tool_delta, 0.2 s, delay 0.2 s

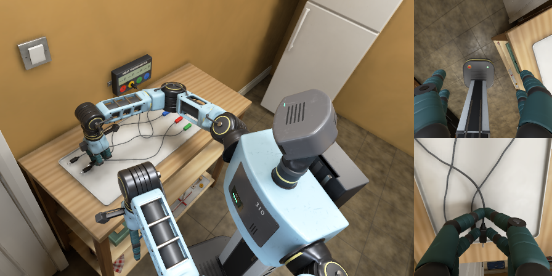R -223 877 625, 3 100 4, 73 0 -68, 0, tips 18 -2 131, 19 6 132, -19 11 130, -19 -11 130. L -39 717 308, 0 100 0, -40 0 91, 112, tips 19 66 131, 19 -66 131, -19 -66 131, -19 66 131. Base. Camera 948, 15 74 66, 98 -19 0

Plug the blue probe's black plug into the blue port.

R594465457498500536500t500533473i500454452m500456461r500544461 L500500500500500500500 B500500500
